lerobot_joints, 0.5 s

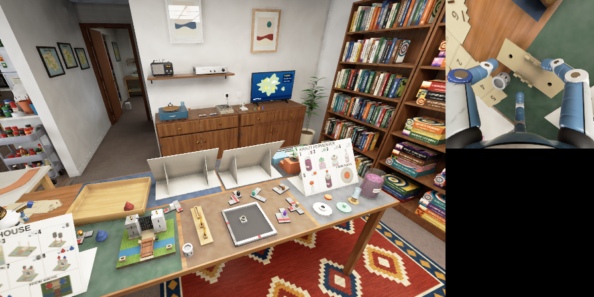R joints -43 59 -53 99 76 39 129, 626 60 86, 34 1 -94, -94 -7 -34, 82, tips 0 -49 147, 42 25 147, -42 25 147. Torso joints 580. Base. Camera -213 -653 801, 84 -26 -47, -31 -95 -2
{"j1.pos": -43.4, "j2.pos": 58.6, "j3.pos": -53.2, "j4.pos": 99.0, "j5.pos": 76.0, "j6.pos": 39.4, "j7.pos": 128.7, "grip.pos": 57, "thumb_x.pos": 0.0, "thumb_y.pos": -49.1, "thumb_z.pos": 146.9, "index_x.pos": 41.8, "index_y.pos": 24.6, "index_z.pos": 147.0, "middle_x.pos": -42.2, "middle_y.pos": 24.5, "middle_z.pos": 146.8, "t1.pos": 579.6, "forward.pos": 0.0, "left.pos": 0.0, "turn_left.pos": 0.0}

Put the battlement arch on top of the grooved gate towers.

{"j1.pos": -40.5, "j2.pos": 62.3, "j3.pos": -49.4, "j4.pos": 97.4, "j5.pos": 80.9, "j6.pos": 36.6, "j7.pos": 124.9, "grip.pos": 57, "thumb_x.pos": 0.0, "thumb_y.pos": -49.3, "thumb_z.pos": 147.0, "index_x.pos": 41.2, "index_y.pos": 24.1, "index_z.pos": 147.0, "middle_x.pos": -41.6, "middle_y.pos": 24.0, "middle_z.pos": 146.9, "t1.pos": 580.4, "forward.pos": 0.0, "left.pos": 0.0, "turn_left.pos": 0.0}
